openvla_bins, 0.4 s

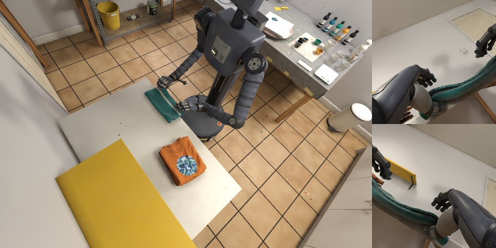R -176 -250 1239, -55 82 -14, -4 -20 -98, 49, tips 15 14 124, 21 79 126, 4 77 125, -12 77 122, -27 76 109. L -58 -110 1187, -94 33 4, 17 36 92, 52, tips 15 -11 125, 21 -79 126, 4 -77 125, -12 -79 122, -28 -77 109. Base. Camera 1040, 13 -44 -89

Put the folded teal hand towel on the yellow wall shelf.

128 128 132 128 128 128 92 128 132 128 128 123 128 128 123 128 128 123 128 128 123 128 129 130 132 128 128 128 98 128 124 128 128 134 128 128 133 128 128 134 128 128 133 128 128 128 128
